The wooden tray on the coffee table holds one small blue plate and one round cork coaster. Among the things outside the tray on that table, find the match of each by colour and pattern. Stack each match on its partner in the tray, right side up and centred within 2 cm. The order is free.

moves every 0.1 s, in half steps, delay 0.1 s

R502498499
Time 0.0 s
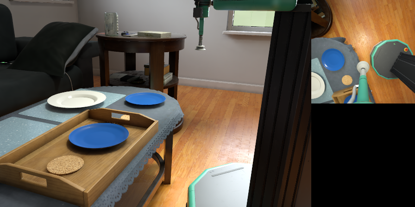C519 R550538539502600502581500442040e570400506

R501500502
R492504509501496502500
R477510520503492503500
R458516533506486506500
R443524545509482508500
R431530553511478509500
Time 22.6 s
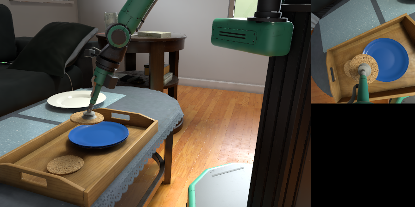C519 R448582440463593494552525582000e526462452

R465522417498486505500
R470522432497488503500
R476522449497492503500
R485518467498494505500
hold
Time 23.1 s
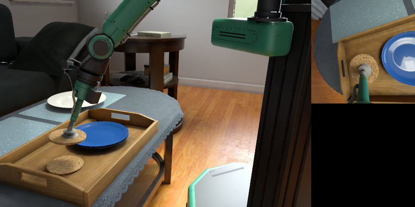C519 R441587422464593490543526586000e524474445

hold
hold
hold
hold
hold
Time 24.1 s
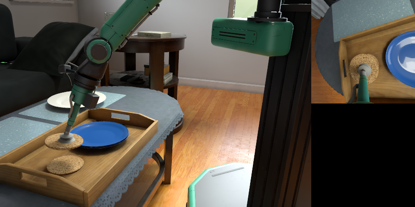C519 R440588421463592489542527587000e524475445

hold
R498516501497500499500
R500540500499500496500
R502562499502500493500
R501570497501502491500
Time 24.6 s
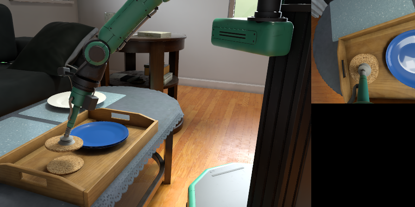C519 R440593421466594489543525587000e523483445

R499562498500502494500
R500550500499500498500
R497532499500500500500
R497520499
R496510499
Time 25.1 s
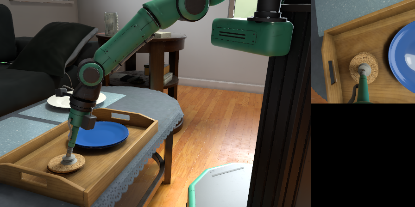C519 R441606421472596491545521587000e524498445

R498508501500500500530
hold
hold
hold
hold
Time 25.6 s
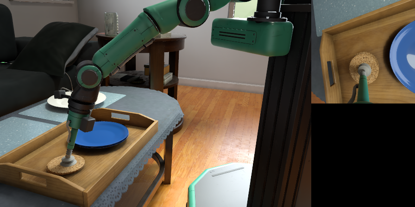C519 R440607420472596492545520587040e524499445

hold
R508484504
R515466506499500503500
R522448507498500505500
R527434510498498507500
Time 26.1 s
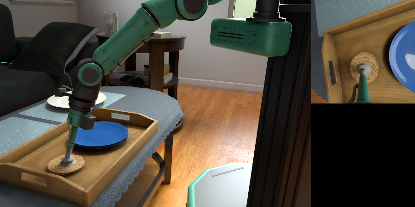C519 R442603421471595491545522587040e523487445

R527418510498498507500
R531414511500500506500
R529420509499500504500
R526430508499500503500
R519444506499500503500
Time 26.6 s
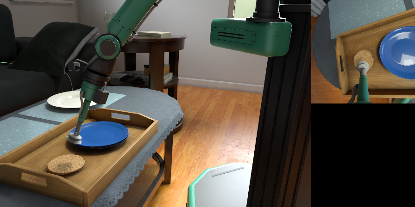C519 R449583423465593489543526587040e528461446

R515458506499500503500
R510478503
hold
hold
hold
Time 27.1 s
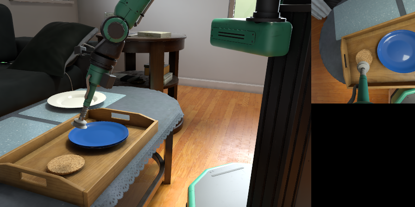C519 R451576424464593489542527586040e530456447

hold
hold
R503496501
R503494501
hold
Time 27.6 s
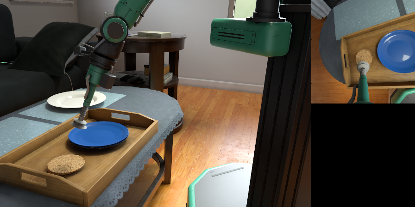C519 R451576424464593489542527586040e530455447

R503498501
hold
hold
hold
hold
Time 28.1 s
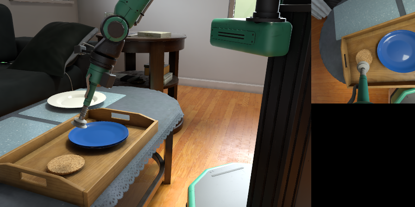C519 R451575424464593489542527586040e530455447

hold
hold
hold
hold
hold
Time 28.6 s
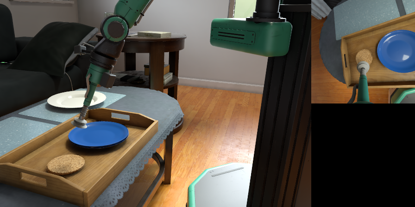C519 R451576424464593489542527586040e530455447

hold
hold
hold
hold
hold
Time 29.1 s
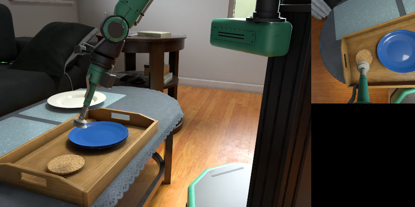C519 R451576424464593489542527586040e530455447

hold
hold
hold
hold
hold
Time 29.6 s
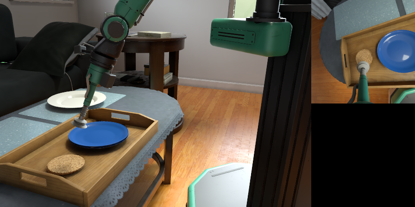C519 R451576424464593489542527586040e530455447

done
